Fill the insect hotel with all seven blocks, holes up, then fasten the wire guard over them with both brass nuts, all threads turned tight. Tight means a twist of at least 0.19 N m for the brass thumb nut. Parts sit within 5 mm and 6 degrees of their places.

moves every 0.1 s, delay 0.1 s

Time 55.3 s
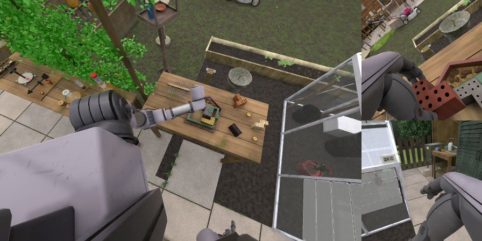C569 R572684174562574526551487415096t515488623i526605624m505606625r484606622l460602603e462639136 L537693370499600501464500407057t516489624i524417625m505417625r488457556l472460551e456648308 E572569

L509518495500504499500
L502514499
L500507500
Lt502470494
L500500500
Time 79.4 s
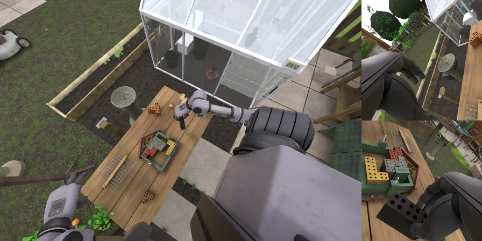C569 R494692327500600500404500471025t515526624i522566625m505566625r488543556l472540551e589639301 L403635233471594518518524405072t515496624i524410626m505410625r489460566l473462559e471651179 E440569

R468500479500481500500
R468500479499481500500
R468499480499481500500
R469499480500482500500
R468500479500481500500
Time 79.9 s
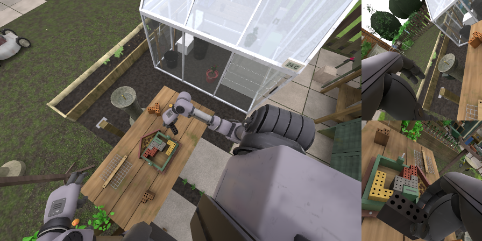C569 R478692316500600500420500441025t515526624i522566625m505566625r488543556l472540551e562652289 L403635233471594518518524405072t515496624i524410626m505410625r489460566l473462559e471651179 E440569

R468500479500481499500
R469500480500481499500
R470501480499482500500
R475507483499485500500
R483513488500489500500
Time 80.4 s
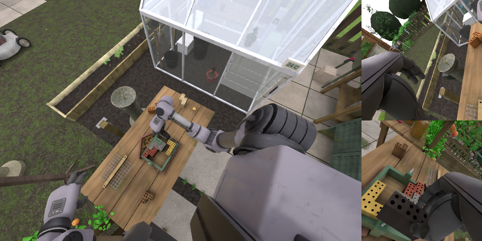C569 R462693305501600499443499418025t515526624i522566625m505566625r488543556l472540551e536653280 L403635233471594518518524405072t515496624i524410626m505410625r489460566l473462559e471651179 E440569

R491517494
R496518497500498500500
R499512500
hold
hold
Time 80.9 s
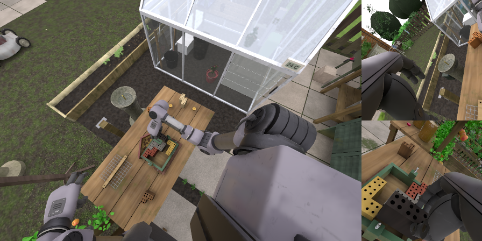C569 R459700303501600499448500415025t515526624i522566625m505566625r488543556l472540551e532652278 L403635233471594518518524405072t515496624i524410626m505410625r489460566l473462559e471651179 E440569

hold
R501502500
R501504500
R501506499
R500508499
R500510499
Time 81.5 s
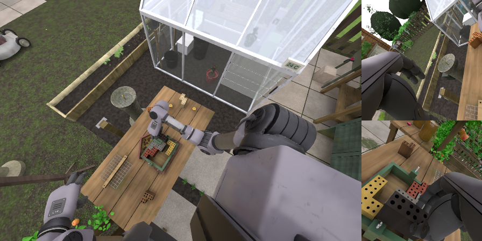C569 R460702303501600499448500415025t515526624i522566625m505566625r488543556l472540551e532652278 L403635233471594518518524405072t515496624i524410626m505410625r489460566l473462559e471651179 E440569

R500512499500499500500
R500514499
R500514499500499500500
R500511500
R500507500
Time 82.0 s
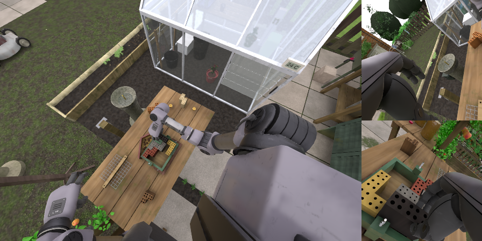C569 R460709303501600499449500414025t515526624i522566625m505566625r488543556l472540551e532652278 L403635233471594518518524405072t515496624i524410626m505410625r489460566l473462559e471651179 E440569

hold
R500501500
hold
hold
R500507500
